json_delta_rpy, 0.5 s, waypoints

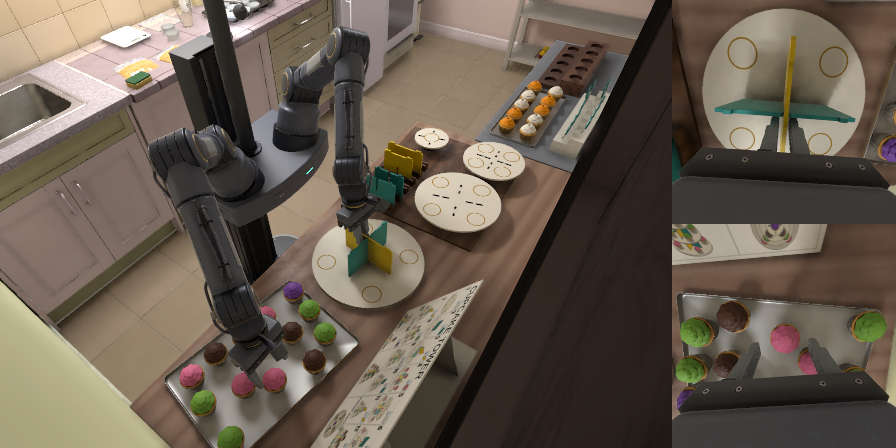R 533 -527 92, 17 0 -99, 0 -100 0, 69. L 493 -103 92, 18 -2 -98, -12 -99 0, 14. Base. Camera 920 -751 988, -42 53 -73, 81 58 -4

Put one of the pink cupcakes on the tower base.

{"right": {"position": {"x": -0.2, "y": 0.2, "z": 0.5}}, "left": {"position": {"x": -0.6, "y": 1.4, "z": 21.6}, "rotation": {"roll": -0.1, "pitch": -0.1, "yaw": 0.0}}, "base": {"forward": -0.1, "left": 0.0, "turn_left": 0.0}}
